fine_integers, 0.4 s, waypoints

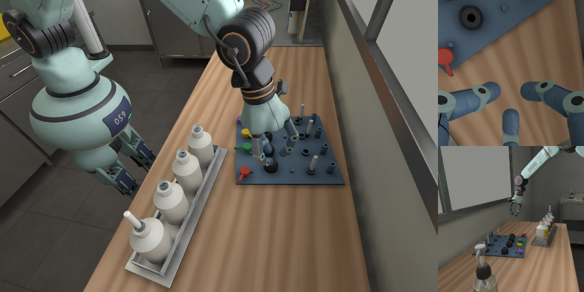R 653 -177 179, 25 -6 -97, 59 -78 21, 25, tips 0 -21 146, 17 10 146, -18 10 146. Base. Camera 642 -504 556, -23 64 -73, 97 23 -10
65313,-17669,17861,28175,9693,3334,2468,0,-2059,14637,1735,965,14607,-1792,1010,14625,0,0,0

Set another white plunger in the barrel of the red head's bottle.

76377,-8676,11470,27871,10006,3923,2450,0,-2068,14637,1789,1005,14601,-1807,1008,14621,-1,1,0
